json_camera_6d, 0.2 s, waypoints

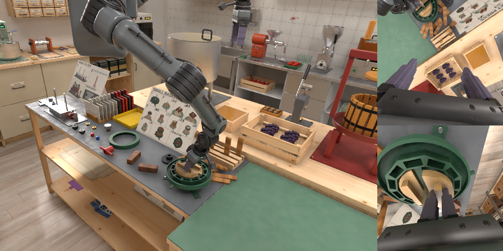R -2 188 1166, -38 66 65, -63 32 -70, 13. L 210 -368 1119, -5 88 46, -9 -47 88, 94. Base. Camera 817, 5 -89 -46
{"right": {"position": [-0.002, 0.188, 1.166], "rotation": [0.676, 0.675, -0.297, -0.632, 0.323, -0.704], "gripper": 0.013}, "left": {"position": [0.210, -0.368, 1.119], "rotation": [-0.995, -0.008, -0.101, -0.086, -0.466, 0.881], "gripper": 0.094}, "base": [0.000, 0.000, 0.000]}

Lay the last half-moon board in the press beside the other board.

{"right": {"position": [-0.002, 0.200, 1.172], "rotation": [0.676, 0.674, -0.298, -0.633, 0.324, -0.703], "gripper": 0.000}, "left": {"position": [0.210, -0.368, 1.119], "rotation": [-0.995, -0.008, -0.101, -0.086, -0.465, 0.881], "gripper": 0.094}, "base": [0.000, 0.000, 0.000]}
